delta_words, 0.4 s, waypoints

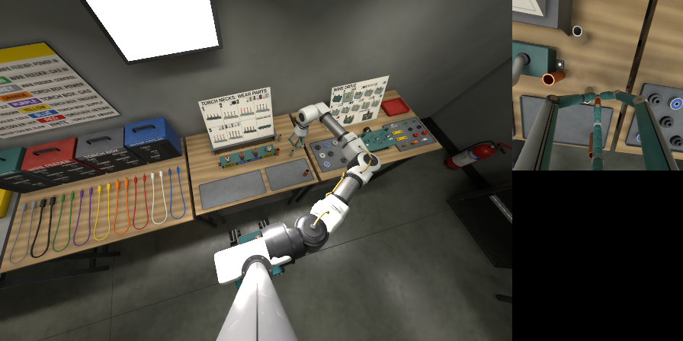R 257 972 606, 0 100 1, 100 0 -9, 9, tips 0 -10 199, 10 5 199, -10 6 199. Base. Camera 1074, 0 92 40, 100 0 0

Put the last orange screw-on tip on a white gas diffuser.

R left 58 up 46 near 23 ccw 54 close 9t500510497i488494495m513493495 B500500500
